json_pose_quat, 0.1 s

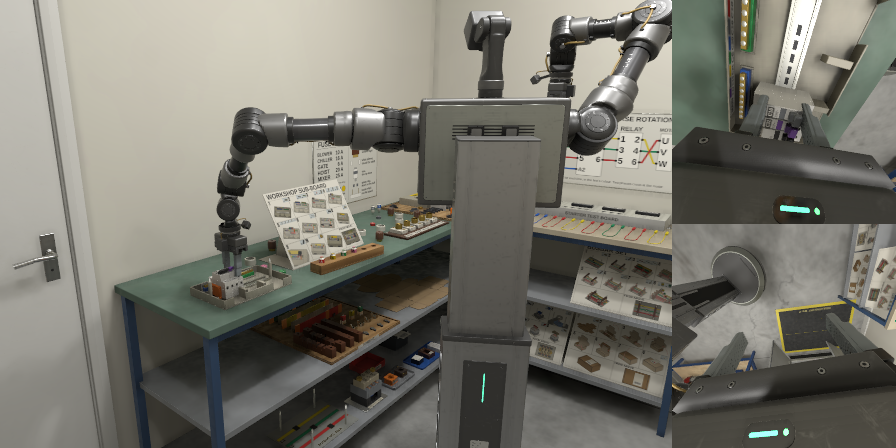R 420 -258 531, 0 0 -100, 90 -44 0, 110. L 120 760 77, 0 0 -100, -52 -85 0, 44. Base. Camera -1357 177 635, 95 16 -25, 16 -99 -1
{"right": {"position": [0.420, -0.258, 0.531], "rotation": [0.001, -0.847, -0.531, 0.002], "gripper": 0.110}, "left": {"position": [0.120, 0.760, 0.077], "rotation": [0.001, -0.962, 0.273, 0.000], "gripper": 0.044}, "base": [0.000, 0.000, 0.000]}

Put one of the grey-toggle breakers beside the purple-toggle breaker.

{"right": {"position": [0.420, -0.259, 0.531]}, "left": {"position": [0.120, 0.759, 0.079], "gripper": 0.058}}
